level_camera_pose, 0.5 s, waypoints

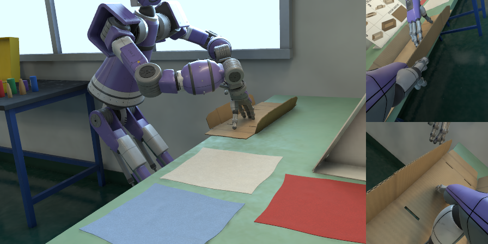R 177 419 1435, -5 99 -16, 43 16 89, 96, tips 15 -6 124, 24 142 99, 4 152 103, -14 134 107. L 183 397 1780, -1 100 4, -30 -4 95, 0, tips 56 -104 74, 21 -104 125, 4 -107 125, -13 -123 117. Base. Camera 1228, -2 27 96, 100 8 0
R544605609495599484543516589096t500500500i500500500m500500500r500500500 L546599695499600504470496595000t500500500i500500500m500500500r500500500 B500500500

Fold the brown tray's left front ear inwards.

R543608608491597480541522589096i500501499m502488511r502495504 L552598701498599512484488598000i500498500r500496497
